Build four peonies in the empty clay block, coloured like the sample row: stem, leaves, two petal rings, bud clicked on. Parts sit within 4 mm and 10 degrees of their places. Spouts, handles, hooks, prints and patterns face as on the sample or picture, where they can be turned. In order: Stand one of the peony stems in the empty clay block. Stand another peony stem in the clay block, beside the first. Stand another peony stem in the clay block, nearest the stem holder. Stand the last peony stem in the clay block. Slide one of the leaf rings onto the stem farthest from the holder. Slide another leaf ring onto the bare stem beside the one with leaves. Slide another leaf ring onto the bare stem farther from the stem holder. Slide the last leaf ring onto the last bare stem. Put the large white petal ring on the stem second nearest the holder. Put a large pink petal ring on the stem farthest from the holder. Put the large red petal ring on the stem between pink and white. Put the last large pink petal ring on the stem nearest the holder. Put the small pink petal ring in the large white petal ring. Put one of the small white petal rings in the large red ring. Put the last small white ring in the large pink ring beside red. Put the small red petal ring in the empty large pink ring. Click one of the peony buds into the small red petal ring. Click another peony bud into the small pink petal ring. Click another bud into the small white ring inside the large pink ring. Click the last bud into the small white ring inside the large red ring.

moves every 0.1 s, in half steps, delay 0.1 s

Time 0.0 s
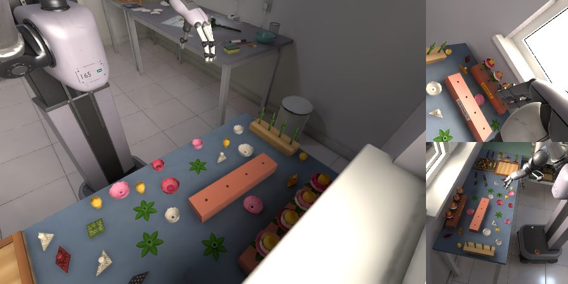C544 R493550382500600500580500440081t513490603i518589604m503590605r489590602e412504351

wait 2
Ri501500500r500491501
Rm501500500r500464495
Ri502500500m502500500r502446473
Rr502456456
Rr502479460
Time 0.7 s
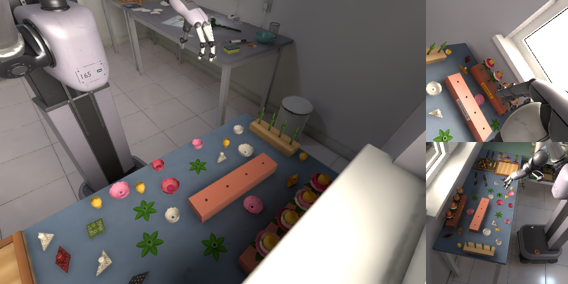C544 R493550382500600500580500440081t513490603i519589604m505590605r490544589e412504351

hold
hold
Rr500500497
R501500502
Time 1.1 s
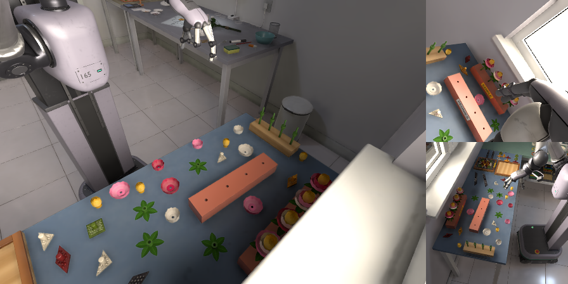C544 R493550382500600500580500440081t513489603i520589604m505590605r491534557e412504351

R506500503501498497500
R515500508503496489500
R526498515507494483500
R536498521509492475500
R548496531513488468500
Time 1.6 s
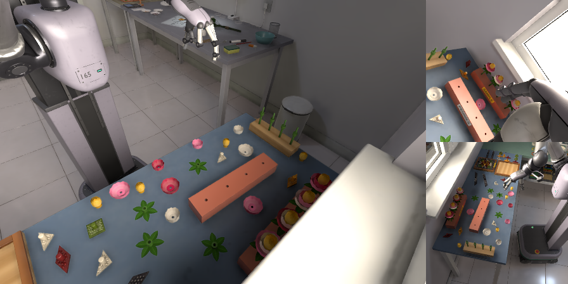C544 R496550383506600503581496442081t513489603i520589604m505590605r491534556e413505351

R556494541517482464500
R557490551521476459500e507508496
R555488566527470456500e506508494
R547484579531464456500e506508494
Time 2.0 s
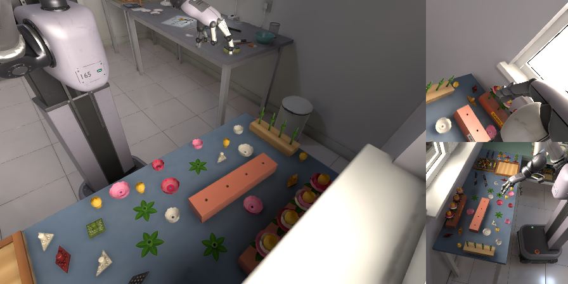C544 R505549389524596512584486448081t513489603i520589604m505590605r491534556e414506350

R537484591534456457500e510512493
R522486597534448462500e510514490
R513484584525444462500e509516486
R505478561512446462500e504516482
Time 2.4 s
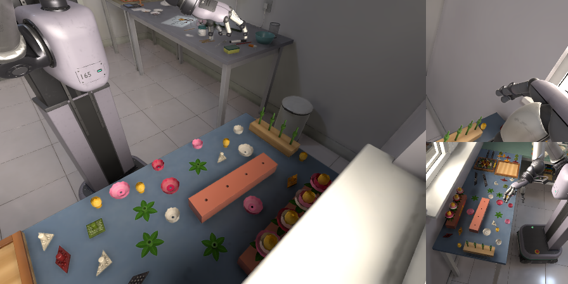C544 R513546407541581541590470469081t513489603i520589604m505590605r491534556e416508349

R498476544500450462500e503516480
R489484535495450464500e502516478
R478498535488448470500e500516479
R465516532482444478500e500516479
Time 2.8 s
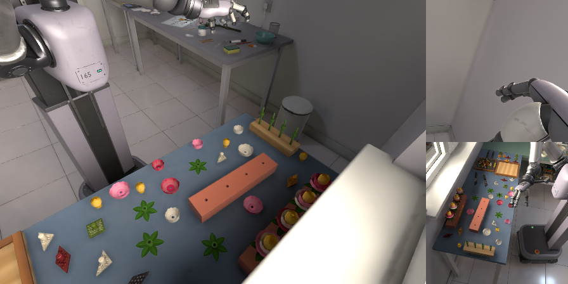C544 R513542415543571555587450496081t513489603i520589604m505590605r491534556e416511346

R455534526476444485500
R449550516471446493500
R446564506466450500500e500514482
R446574492463456506500e499512485
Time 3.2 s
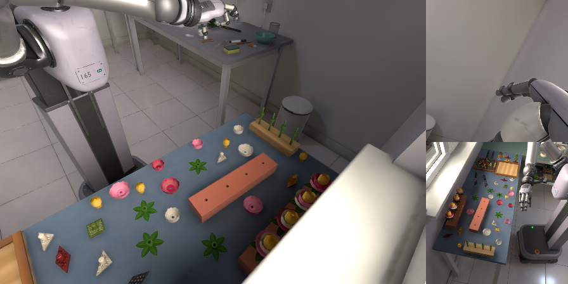C544 R506547419533575557579445527081t513489603i520589604m505590605r491534556e416513343

R447584481456460512500e500514484
R451588467453466514500e499514485
R458586455453472514500e500512487
R465580446453480514500e498510488
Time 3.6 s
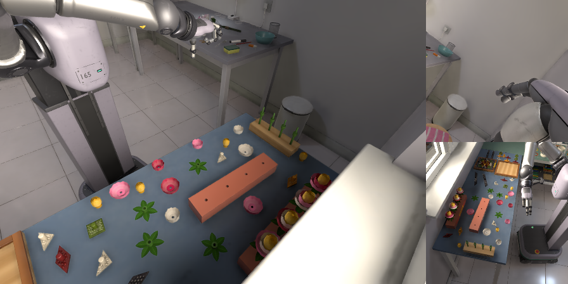C544 R495563415514590542570462560081t513489603i520589604m505590605r491534556e416516339

R470574444455484513500e499510489
R475564445458490511500e500510491
R481554447462492509500e500508491
R485544451467496506500e499506494
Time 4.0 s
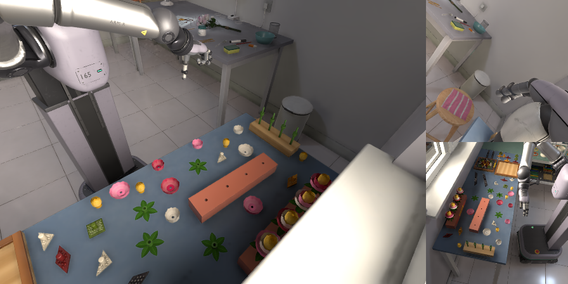C544 R490576405504598518566484573081t513489603i520589604m505590605r491534556e416518337

R489534458472498506500e500504496
R493526470480500504500e501504497
R496516480486500503500
hold
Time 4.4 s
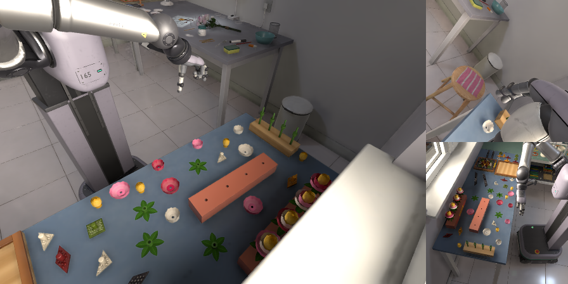C544 R488582397501600502566498575081t513489603i520589604m505590605r491534556e415519337

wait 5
R499498503
hold
R499498503
hold
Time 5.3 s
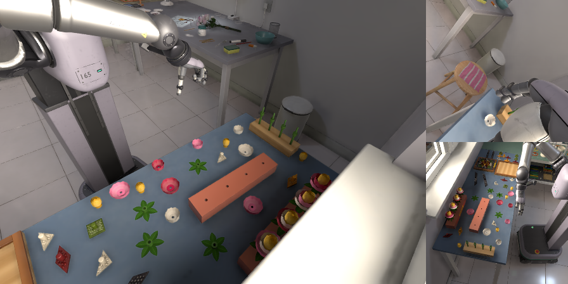C544 R488583396500600500566500575081t513489603i520589604m505590605r491534556e415518337

hold
B500501500
B503507497
B507517493
B512528490
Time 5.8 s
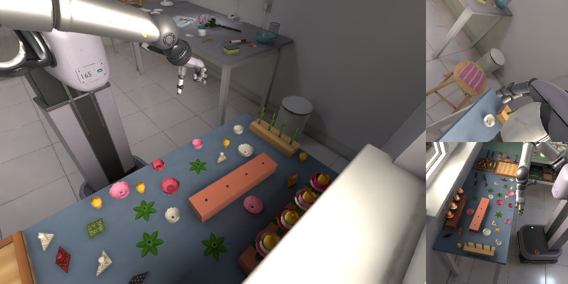C544 R489582396501600500566499575081t513489603i520589604m505590605r491534556e416518337

B516538486
B520546483
B523552480
B526557479
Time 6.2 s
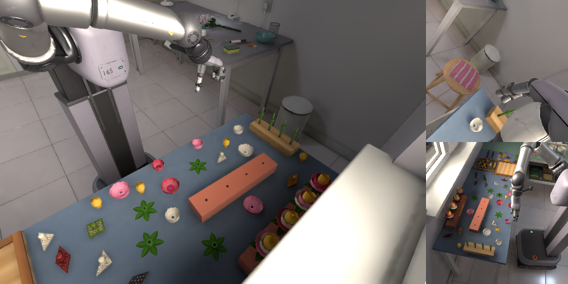C544 R504583401500600500569500572081t513489603i520589604m505590605r491534556e427518344

B527560477
B527561477
B526560477
B525558478
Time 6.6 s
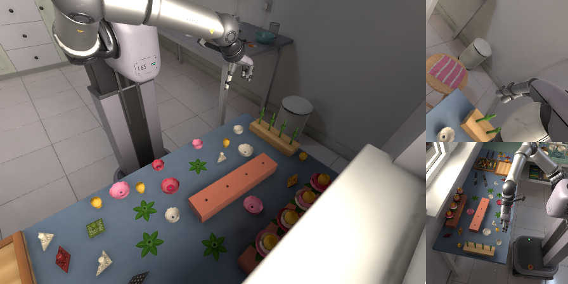C544 R528583406500600500574500567081t513489603i520589604m505590605r491534556e446518355

B524553480
B521546482
B517539485
B512530489
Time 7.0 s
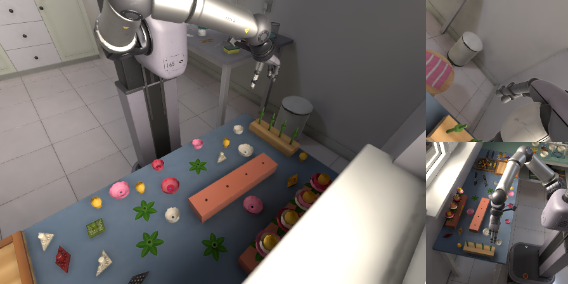C544 R548583410500600500578500563081t513489603i520589604m505590605r491534556e464518363

B508520493
B504509496
hold
hold
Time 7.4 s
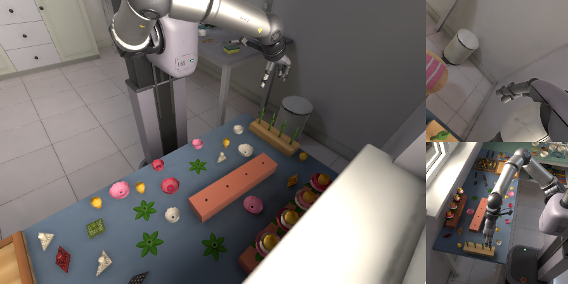C544 R554583411500600500579500561081t513489603i520589604m505590605r491534556e472518366

hold
hold
hold
hold
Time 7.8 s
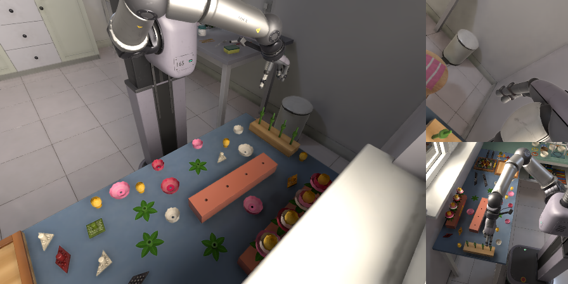C544 R554583410500600500579500561081t513489603i520589604m505590605r491534556e471518366

hold
R497510503t500506501i500491501m500493500
R497526503t500512501i500485501m500488500
R498550504t500512501m500488500
R498568504t500512500i500489500m500488500
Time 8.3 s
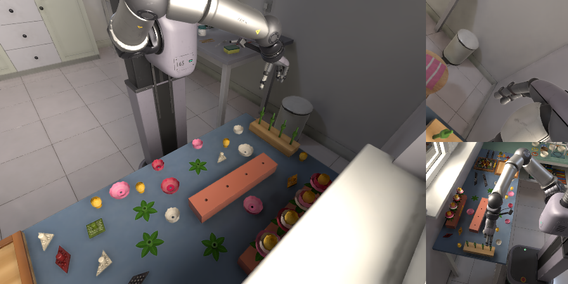C544 R554584410500600500579500561075t513495604i520580606m505584605r491534556e472519366

R500578503t500512500i500488500m500488500
R498580501t500513500m500488500
R498568501t500506500i500495500m500495500
R498552501t500504500i500498500m500495500
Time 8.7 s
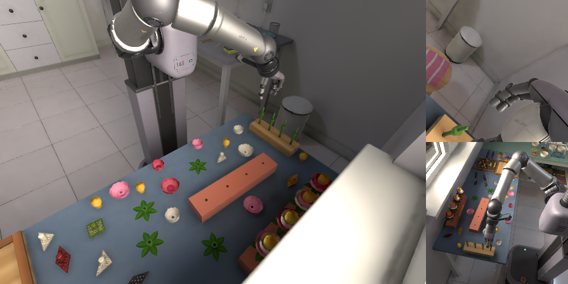C544 R553598411500600500579500561042t513512605i520565605m505567605r491534556e476523366

R500530503i500498500m500498500
Rt501511498i500493499m500493498r500500498
Rt500502500i500498500m500498500r501500500
Ri500501500m500500501
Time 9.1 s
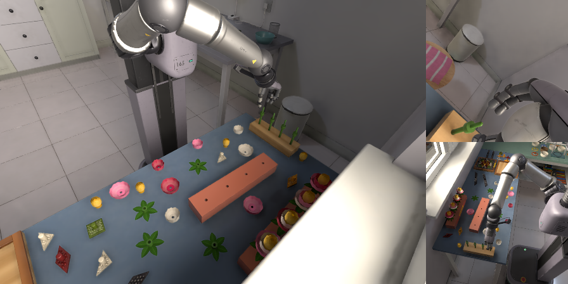C544 R553604411500600500579500561032t513518604i520561605m505562604r491534555e478524367

Rm500502501r500500501
hold
Ri500501500
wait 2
R500524500t500506500i500495500m500495500
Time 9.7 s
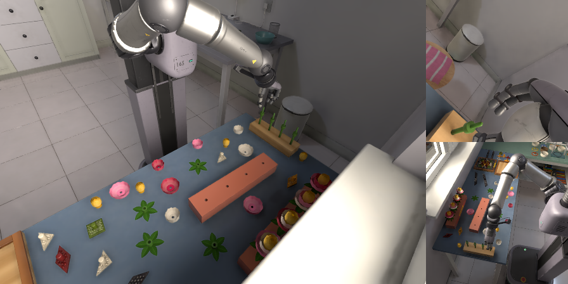C544 R553604411500600500579500561036t513515605i520563605m505563605r492534556e478524367

R500548500
R500562500i500495500m500495500
R500556500t500505500i500495500m500495500
R498536501t500504500i500495500m500495500
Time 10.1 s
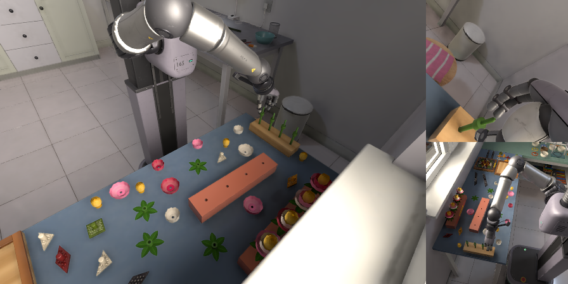C544 R554611411500600500579500561025t513521605i520558605m505558605r492534556e480526367

Rt500504500i500495500m500495500
Rt500504500i500495500m500494500
Rt500505500i500495500m500495500
Rt500505500i500495500m500494500
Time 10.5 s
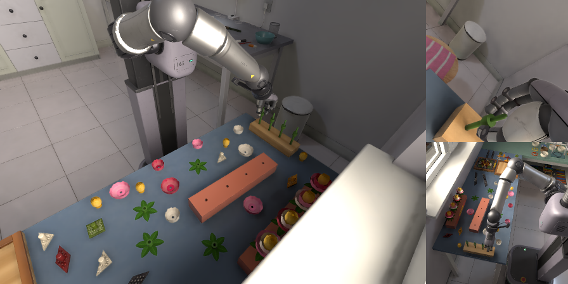C544 R553615411500600500579500561013t513526605i520551606m505551606r492534556e482528367

R501496502t500505500i500494500m500494500
R501482502t500503499i500498499m500498499
R500468500t500504498r500500499
R498454501r500500498
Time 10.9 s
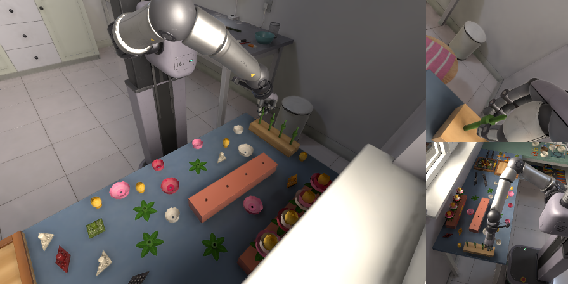C544 R554613411500600500579500561010t513526605i520549606m505549606r492534556e482528367

R496450498t500504499
R489448480r500500498
R481452458e448498465
R471460436500508500500e437498461
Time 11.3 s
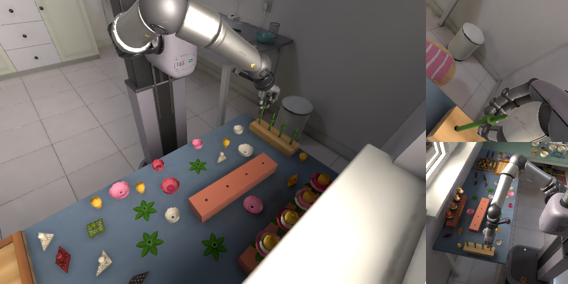C544 R552605409500600500579500561011t513527605i520550605m505550606r492534553e478525366

R461472421500518500500
R453480404500528500500
R448484392500534500500
R445486382500536500500
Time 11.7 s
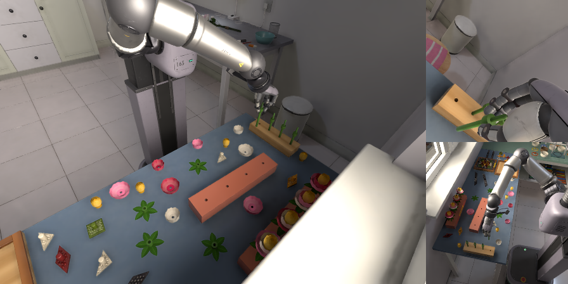C544 R546600394501600500585499552011t513527605i520550605m505550606r492534553e466523360

R441488378498536501500
R440490376500534503500
R440490376498532501500e410516481
R442490375500532500500e414522483
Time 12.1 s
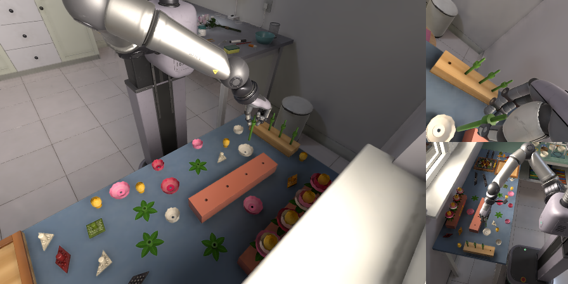C544 R534598370500600500595500531011t513527605i520550605m505550606r492534553e446522355

R443490376500534500500e421520489
R446492384500538500500e436508498
R450496394498540501500e448502503
R453502401498530501500
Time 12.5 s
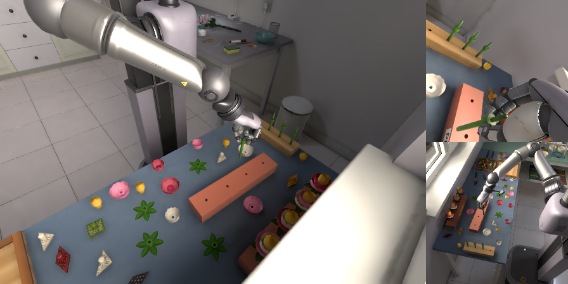C544 R526597352501600501599499512011t513527605i520550605m505550606r492534553e436525354

R457510409498518501500
R466524430
R479532455498504501500
R492526481
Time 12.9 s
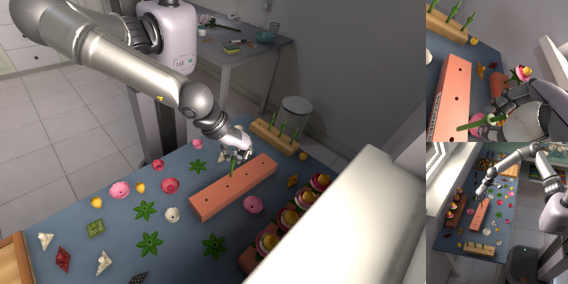C544 R519599337500600500600500501011t513527605i520550605m505550606r492534553e429528353

hold
hold
hold
hold
R498512501
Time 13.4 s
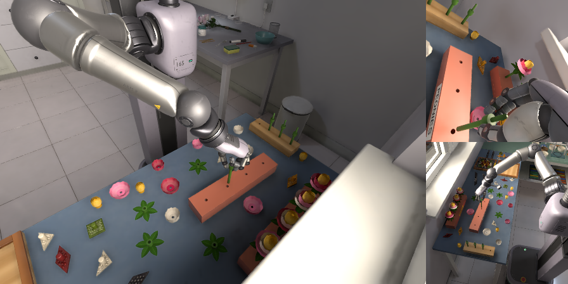C544 R518602335500600500600500501011t513527605i520550605m505550606r492534553e429530352

R497524500
R497526500
R500516500
R501510502
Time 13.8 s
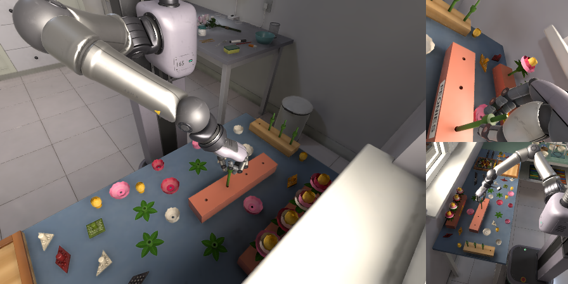C544 R518606335500600500600500501011t513527605i520550605m505550606r492534553e429531352

R500508503
hold
hold
hold
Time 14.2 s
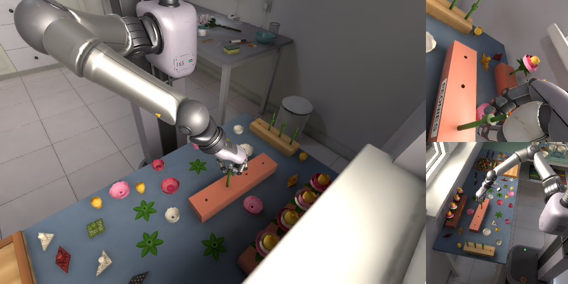C544 R517607335500600500600500501011t513527605i520550605m505550606r492534553e430532352

R504502505498500501500
R504506505497500503500
R504516505
R503522503
R501526504
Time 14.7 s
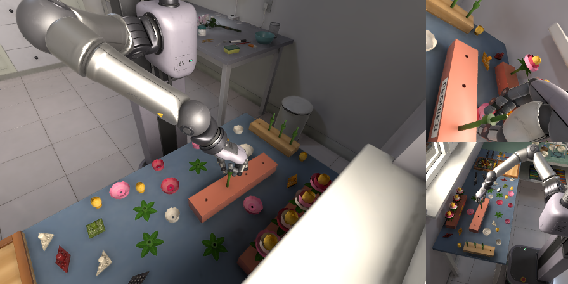C544 R518609335499600499600501501011t513527605i520550605m505550606r492534553e432532351

R501524502
R500520503
R501512502
R501506502
